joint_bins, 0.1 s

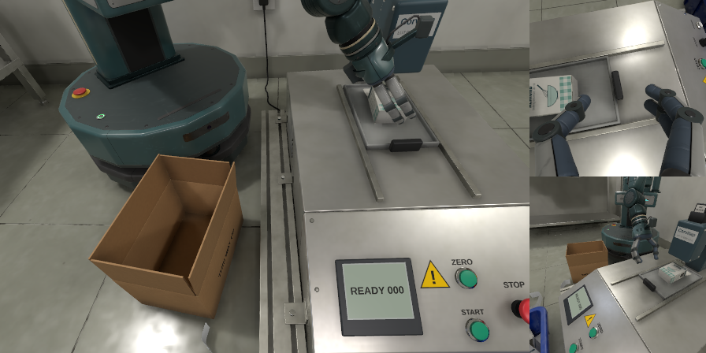R joints -39 36 64 95 120 26 -61, 620 204 334, 50 41 -76, 63 -77 0, 60, tips 0 -38 122, 10 36 123, -10 36 123. Torso joints 220. Camera 778 -247 614, -52 42 -74, 67 74 -5

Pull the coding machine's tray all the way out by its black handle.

128 128 129 127 128 128 127 144 128 128 128 128 128 128 128 128 128 128
